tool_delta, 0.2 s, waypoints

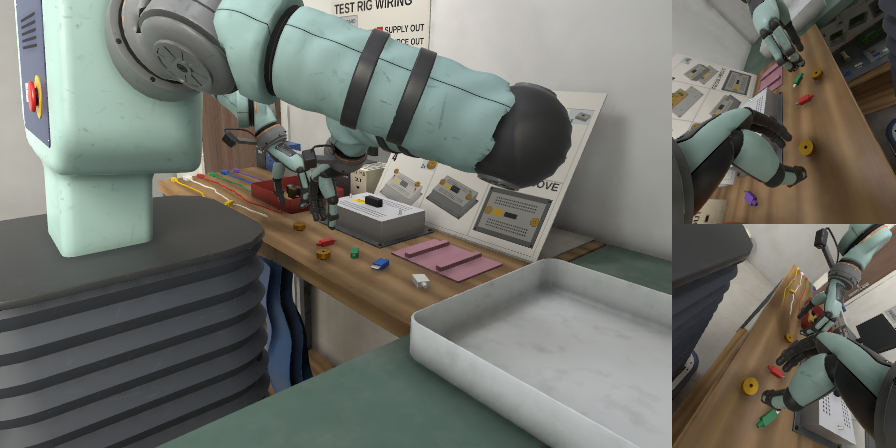R -20 253 788, 0 100 1, -41 -1 91, 36, tips 13 15 104, 20 63 106, 6 64 106. L -89 267 949, -1 100 0, -89 -1 45, 36, tips 12 -15 105, 20 -64 105, 6 -64 105. Base. Camera 1144, 0 32 95, 100 1 0

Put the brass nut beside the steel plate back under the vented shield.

R506496522500501495500t500500500m500500500 L510479508501499499500t500500500i500500500m500500500 B501500500
